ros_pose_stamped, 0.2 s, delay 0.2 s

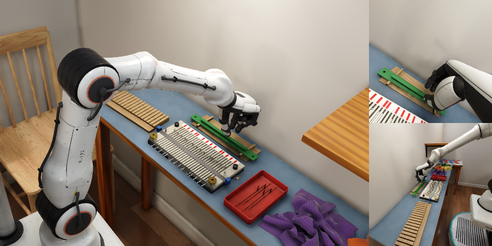R 679 34 68, 8 1 -100, 99 9 8, 16, tips 21 47 176, 34 85 178, 9 85 178, -14 57 94, -30 55 85. Base. Camera -182 -648 936, 53 57 -62, 77 -63 8
pose: {position: {x: 0.6786, y: 0.0336, z: 0.0682}, orientation: {x: 0.675, y: 0.736, z: 0.030, w: 0.028}}
gripper: {position: 0.0164}
thumb: {thumb_x: 0.0214, thumb_y: 0.0474, thumb_z: 0.1765}
index: {index_x: 0.0338, index_y: 0.0849, index_z: 0.1779}
middle: {middle_x: 0.0087, middle_y: 0.0854, middle_z: 0.1777}
ring: {ring_x: -0.0141, ring_y: 0.0570, ring_z: 0.0942}
little: {little_x: -0.0304, little_y: 0.0552, little_z: 0.0848}
base: {forward: 0.0000, left: 0.0000, turn_left: 0.000}

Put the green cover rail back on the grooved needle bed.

pose: {position: {x: 0.6781, y: 0.0339, z: 0.0470}, orientation: {x: 0.676, y: 0.736, z: 0.030, w: 0.028}}
gripper: {position: 0.0160}
thumb: {thumb_x: 0.0216, thumb_y: 0.0475, thumb_z: 0.1765}
index: {index_x: 0.0333, index_y: 0.0850, index_z: 0.1780}
middle: {middle_x: 0.0087, middle_y: 0.0855, middle_z: 0.1777}
ring: {ring_x: -0.0141, ring_y: 0.0571, ring_z: 0.0935}
little: {little_x: -0.0295, little_y: 0.0553, little_z: 0.0846}
base: {forward: 0.0002, left: 0.0000, turn_left: 0.000}
